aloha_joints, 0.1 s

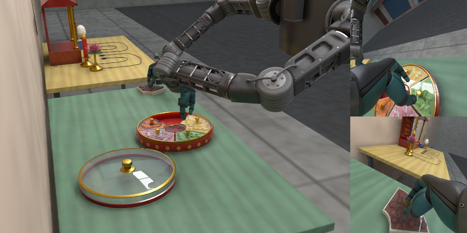R joints 62 89 -98 91 31 -45 128, 446 -692 47, 33 1 -94, 16 -99 5, 3, tips 15 33 124, 16 59 125, 6 43 71, -10 40 63. L joints 58 7 -64 70 89 -91 -80, 471 -64 120, 0 2 -100, 71 70 1, 24, tips 15 -19 124, 15 -74 125, 6 -43 74, -10 -40 66. Torso joints 378. Base. Camera 903 1156 648, -28 -88 -38, -95 31 -3
[1.019, 0.124, -1.113, 1.218, 1.551, -1.596, -1.390, 0.25, 0.015, -0.019, 0.124, 0.015, -0.074, 0.125, 0.006, -0.043, 0.074, -0.010, -0.040, 0.066, 1.078, 1.559, -1.717, 1.589, 0.544, -0.790, 2.241, 0.03, 0.015, 0.033, 0.124, 0.016, 0.059, 0.125, 0.006, 0.043, 0.071, -0.010, 0.040, 0.063, 0.378, 0.000, 0.000, 0.000]

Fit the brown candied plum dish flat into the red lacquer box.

[1.003, 0.156, -1.102, 1.266, 1.533, -1.558, -1.370, 0.35, 0.015, -0.013, 0.124, 0.015, -0.081, 0.125, 0.006, -0.043, 0.074, -0.010, -0.041, 0.066, 1.084, 1.578, -1.707, 1.622, 0.547, -0.798, 2.233, 0.00, 0.016, 0.046, 0.120, 0.018, 0.046, 0.120, 0.006, 0.043, 0.068, -0.010, 0.040, 0.060, 0.378, 0.000, 0.000, 0.000]
